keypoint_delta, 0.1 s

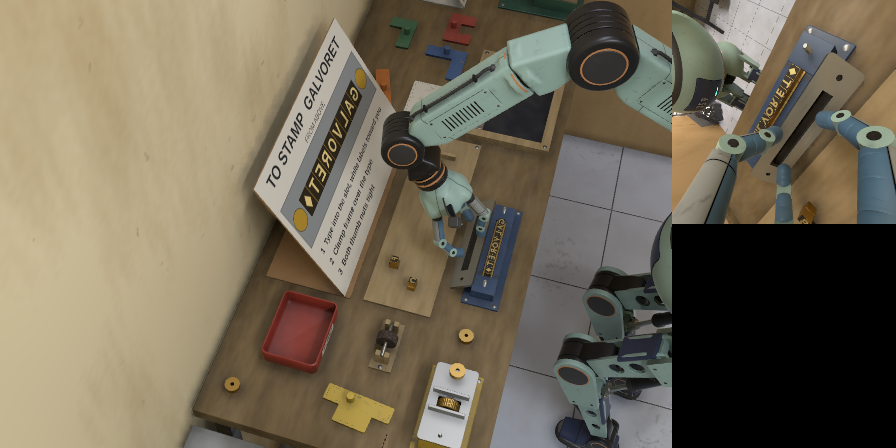R 224 1366 951, 54 82 -17, -78 57 25, 53, tips 0 -10 147, 40 23 147, -41 23 147. Base. Camera 1422, -2 81 58, 100 2 0

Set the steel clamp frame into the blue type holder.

R504503500502499498494504500i500500500m500500500
